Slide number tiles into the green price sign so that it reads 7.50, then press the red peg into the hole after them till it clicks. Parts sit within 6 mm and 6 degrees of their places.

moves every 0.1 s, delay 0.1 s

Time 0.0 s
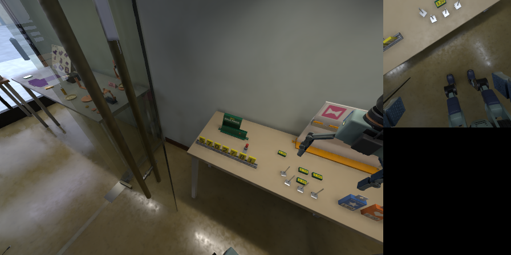C543 R601594306500600500568500426138e554500237

hold
B503502500
B511508500
B522515500
B532522500
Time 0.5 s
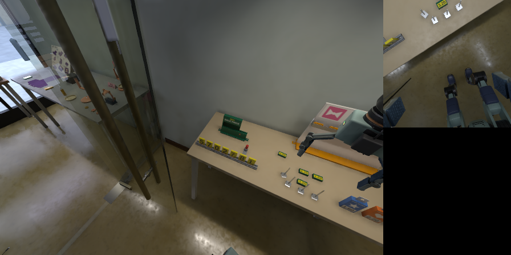C543 R601594306500600500568500426138e554500236

B540527500
B545531500
B547532500
B547532500
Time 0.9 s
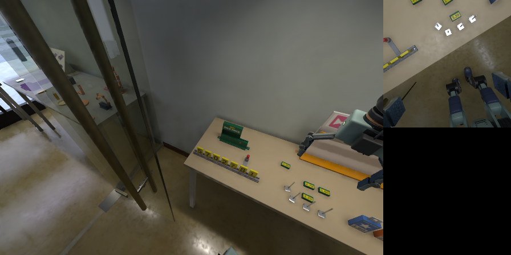C543 R601594306500600500568500426138e553500233

B545530500
B539527500
B531522500
B521515500
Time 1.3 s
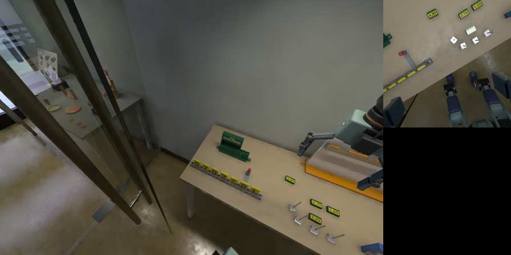C543 R601595306500600500568500426138e553500234

B511507500
hold
hold
hold
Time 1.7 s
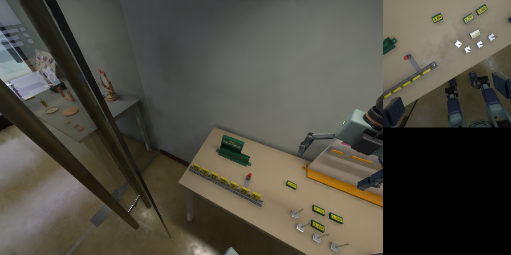C543 R601594306500600500568500426138e554500237

hold
hold
hold
R497504502500496500460
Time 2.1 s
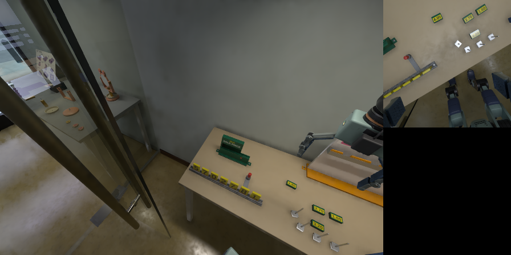C543 R601594306500600500568500426138e554500237

R493510504500492500460
R489515506500487500460
R487518508500484500460
R485520508500483500460
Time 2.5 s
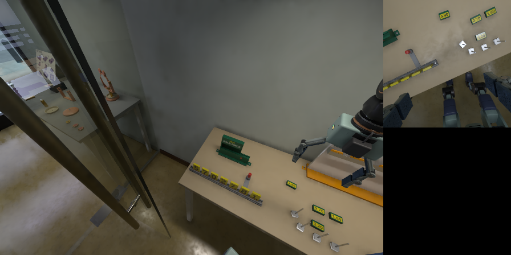C543 R598599308500600500578500437113e554500237

R485520509500482500460
R485520508500482500460
R485520508501483500469
R485520508501483500500
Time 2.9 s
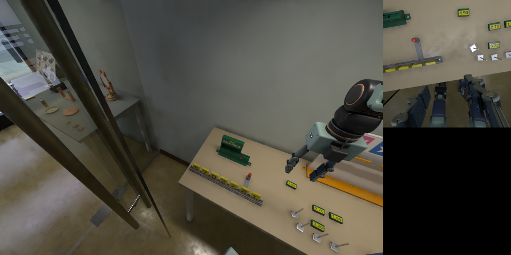C543 R591608312500600499592500460055e557501240

R485520509500482500500
R485521509500482500500
R486520509500482500500
R485520508500482500500
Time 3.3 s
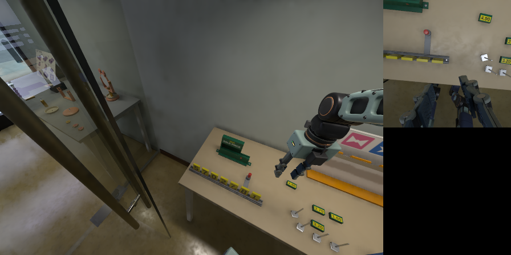C543 R585617316500600500599500486045e559502244

R485520508500483500500
R485520508501483500500
R485520508501482500500
R485520508500482500500
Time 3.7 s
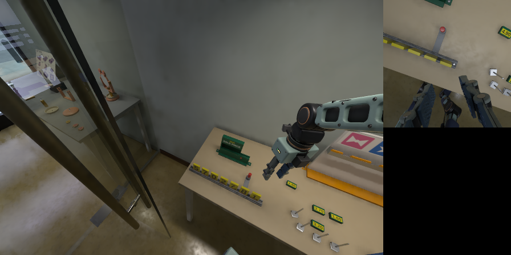C543 R578626319500600500599500513045e563505249

R485520509500483500500
R486520509500483500500
R485520508500482500500
R486520509501482501500
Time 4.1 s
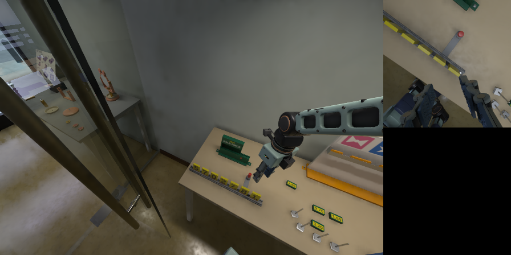C543 R572635323500600499592500539045e567508256

R485520508501483501500
R485520508500483500500
R485520508500482500500
R486519509500483500500
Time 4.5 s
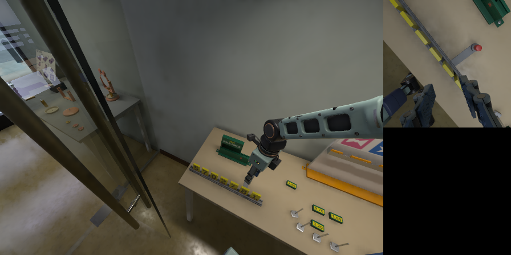C543 R565645328500600499576500565045e572514266

R486519508501483500500
R486519508501483500500
R487518507500485500500
R490514506500488500500
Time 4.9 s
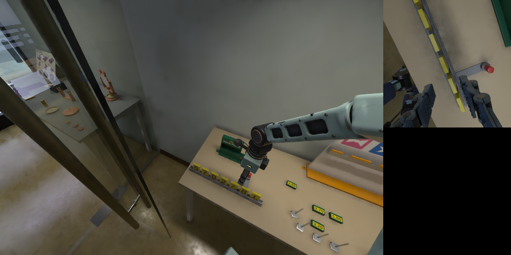C543 R560653331500600500559500581045e573518272

R493509504501492500500
hold
R499501499500499500500
hold
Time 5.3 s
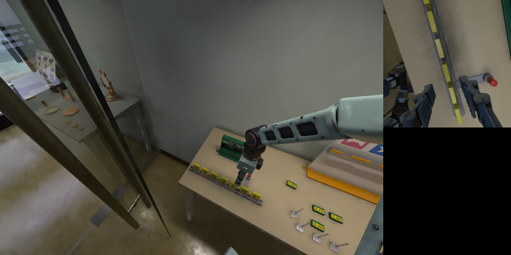C543 R557656332500600500551500586045e573521276

hold
R500510501500500500487
R500521501
R500530501
R501533500
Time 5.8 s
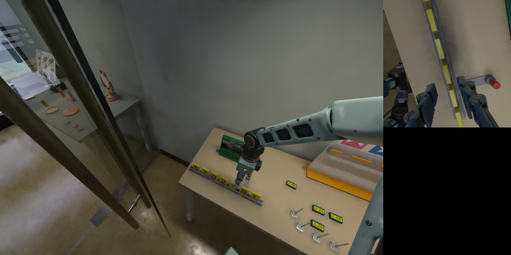C543 R557662333500600500551500586032e574525281

R501531500500501500500
R500526500500501500494
R500520500
R500513501
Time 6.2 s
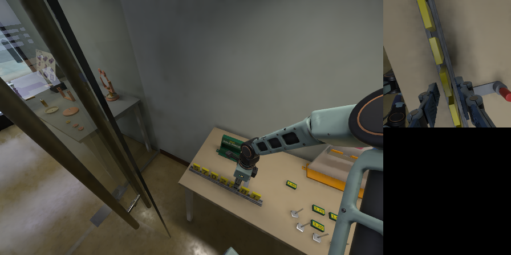C543 R557675332500600499551501586026e573532288

R501507500
R500502500
hold
R500500500500500500474
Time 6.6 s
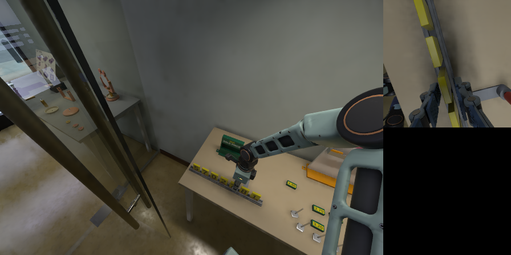C543 R558678333500600500551500586026e573534289

hold
hold
hold
hold
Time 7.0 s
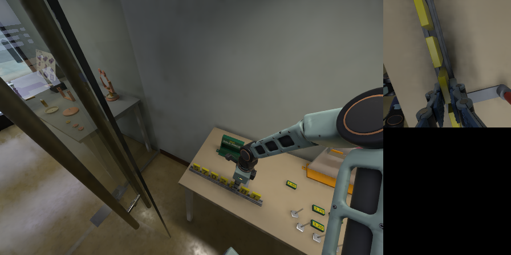C543 R558678333500600500552500586010e573534289

hold
hold
hold
R500488500
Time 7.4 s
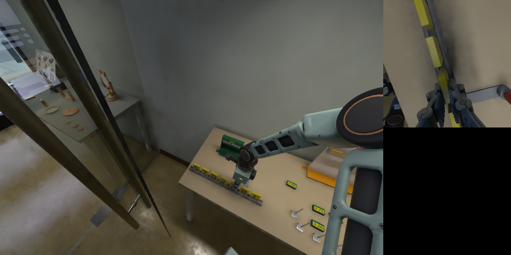C543 R558678333500600500551500586009e573534289

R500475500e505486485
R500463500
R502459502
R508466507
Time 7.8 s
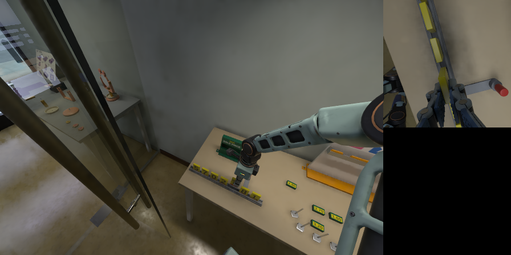C543 R558663333500600500551500586009e574525281

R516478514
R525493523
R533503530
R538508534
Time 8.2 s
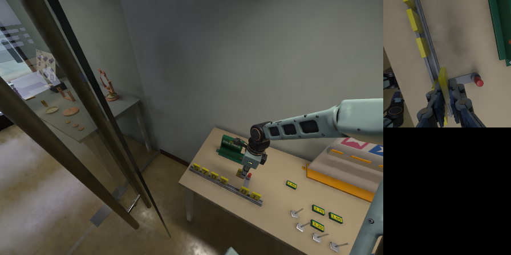C543 R566658340500600499551501586009e578526279

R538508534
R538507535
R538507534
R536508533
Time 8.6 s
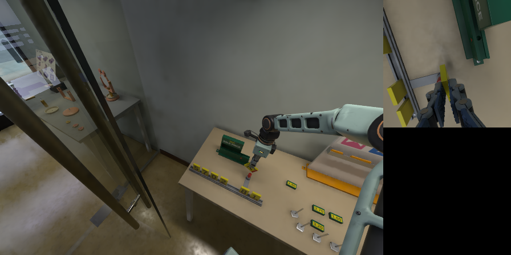C543 R583661355499600499551502586009e586538285

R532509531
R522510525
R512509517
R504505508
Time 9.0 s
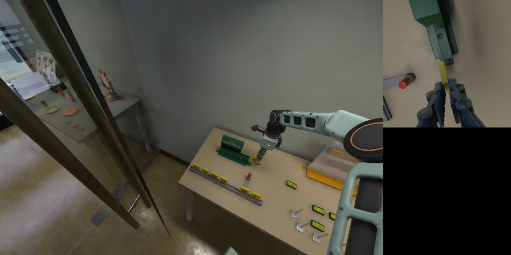C543 R595665366499600499551501586009e590551291

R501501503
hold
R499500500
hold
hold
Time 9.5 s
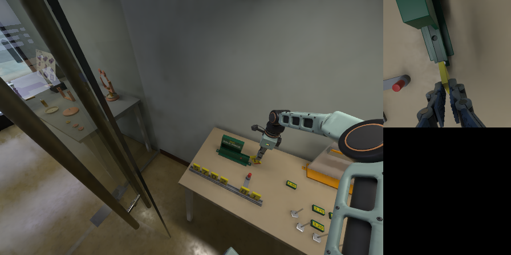C543 R596666368500600500551500586009e590553292

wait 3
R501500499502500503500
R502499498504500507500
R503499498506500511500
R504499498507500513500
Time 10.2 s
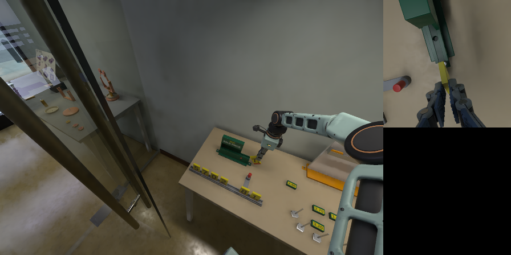C543 R596666367493600504551500586009e595553288

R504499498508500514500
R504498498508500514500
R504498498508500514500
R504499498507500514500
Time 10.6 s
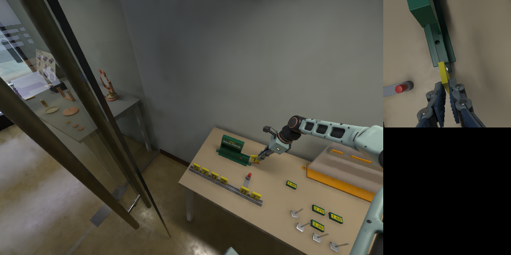C543 R598665367476596514551500586009e605556281

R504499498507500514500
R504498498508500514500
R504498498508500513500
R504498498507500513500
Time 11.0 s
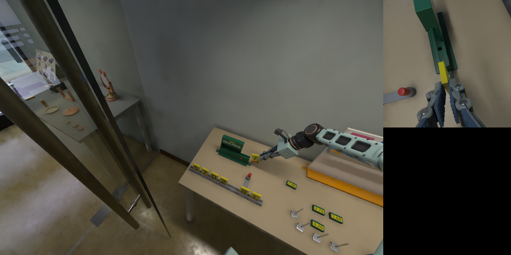C543 R599665366457587525551501586009e615565272

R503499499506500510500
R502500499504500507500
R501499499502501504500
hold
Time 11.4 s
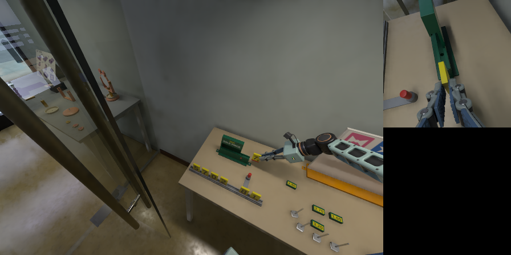C543 R601664365445577532551500586009e621574265

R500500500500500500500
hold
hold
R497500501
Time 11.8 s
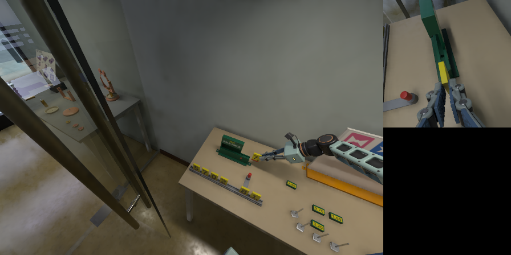C543 R601664365444576533551501586009e622574265

R493499503501500501500
R489499506e500504502
R488500507
R485502508
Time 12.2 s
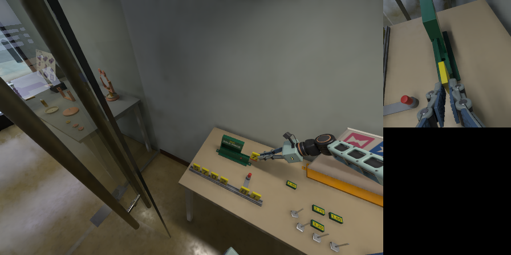C543 R597664367443575534551500586009e621575266

R483503509
R479502512
R476501514
R474500514
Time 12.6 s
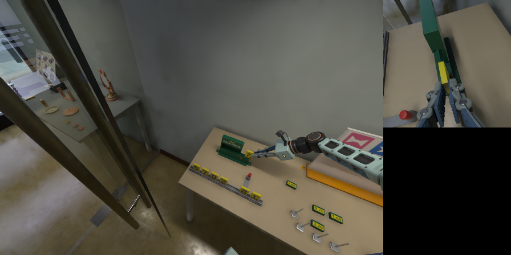C543 R591665371443575534551500586009e619575269

R476500513
R483500510
R492500505500500500513
R497500501
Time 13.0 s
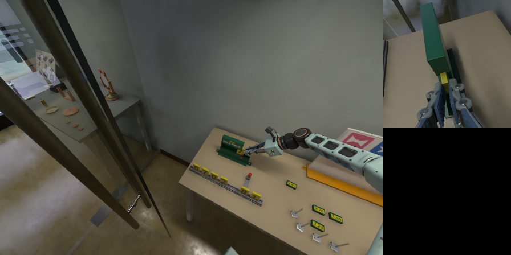C543 R581665377443575533551500586009e616574275

hold
R500500500
hold
hold
R502489499500500500523
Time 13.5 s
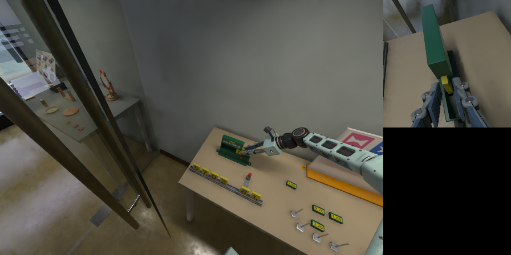C543 R580665377443575534551500586022e616574275

R504478498
R502474493
R497478487
R490488477
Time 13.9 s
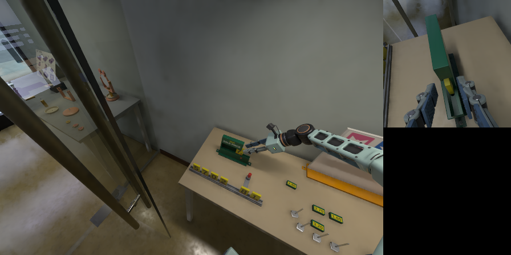C543 R581657375443575534551500586044e616569272

R482498468
R473503468499500498500
R466505474497499495500
R460508485494499491500
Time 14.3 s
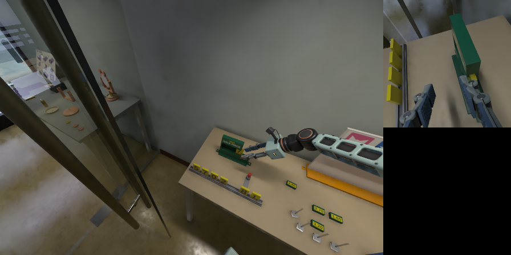C543 R573655364444576534552500586045e618560264

R455508494492500488500
R451508498491500486500
R451509499491499485500
R451508500492499485500
